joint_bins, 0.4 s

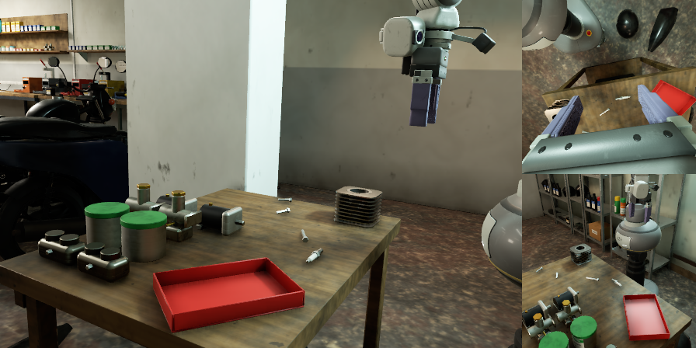R joints -36 6 10 119 -1 55 46, 289 263 310, 0 0 -100, 0 100 0, 94. Torso joints 120. Camera 156 1111 356, 48 -86 -20, -87 -49 4

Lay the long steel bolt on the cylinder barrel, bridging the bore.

134 137 120 139 126 87 149 101 128
